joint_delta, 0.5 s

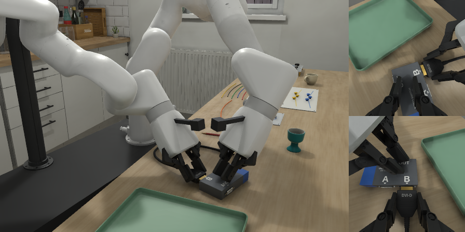R joints -52 -53 110 125 17 25 68, 404 89 34, 66 -12 -74, -18 -98 0, 38. L joints -37 31 58 118 10 52 -107, 491 98 55, -27 -49 -83, -88 48 0, 23. Camera 731 -521 427, -50 80 -34, 85 53 0

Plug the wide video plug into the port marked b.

R497498505503503494500490 L506510489512494485498499
